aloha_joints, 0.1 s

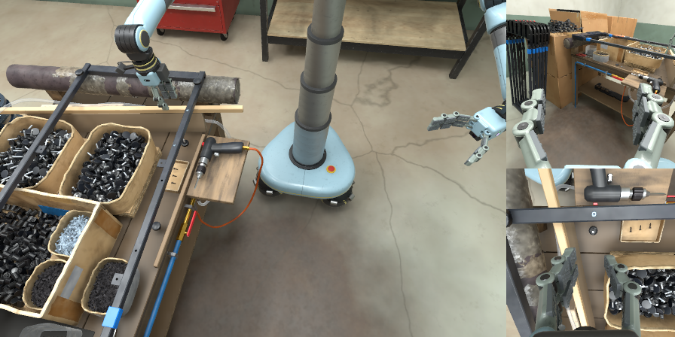R joints -1 40 91 45 -92 -92, 355 -453 220, -4 10 -99, 100 5 -3, 38. L joints -3 33 62 -47 70 -114, 428 340 270, 59 -80 -7, -80 -60 4, 104. Torso joints 657. Camera 990 3 938, -51 -16 -84, -21 98 -6
[-0.056, 0.577, 1.086, -0.827, 1.225, -1.995, 1.00, -0.017, 0.693, 1.592, 0.792, -1.604, -1.602, 0.36, 0.657]

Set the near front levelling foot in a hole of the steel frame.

[-0.055, 0.577, 1.085, -0.827, 1.226, -1.995, 1.00, -0.004, 0.620, 1.483, 0.714, -1.530, -1.683, 0.36, 0.657]
